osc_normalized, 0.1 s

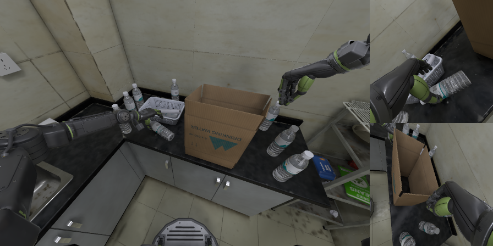R 450 -335 1198, -8 -4 -100, 87 48 -9, 0, tips 14 42 124, 21 52 126, 4 49 125, -12 51 121, -28 53 109. L 634 175 912, 25 -21 -94, -72 60 -33, 79, tips 15 1 125, 21 -94 126, 4 -94 125, -13 -94 122, -28 -95 107. Base. Head 0 45. Camera 105 0 1441, 70 0 -71, 0 -100 0

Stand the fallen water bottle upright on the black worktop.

[0.000, 0.000, 0.000, 0.000, 0.000, 0.000, 0.99, 0.000, 0.000, 0.000, 0.000, 0.000, 0.000, 0.000, 0.000, 0.000, 0.000, 0.000, 0.000, 0.000, 0.000, 0.000, 0.003, -0.001, -0.027, 0.000, 0.000, 0.000, -0.65, 0.000, 0.000, 0.000, 0.000, 0.000, 0.000, 0.000, 0.000, 0.000, 0.000, 0.000, 0.000, 0.000, 0.000, 0.000, 0.000, 0.000, 0.000, 0.000, 0.000]
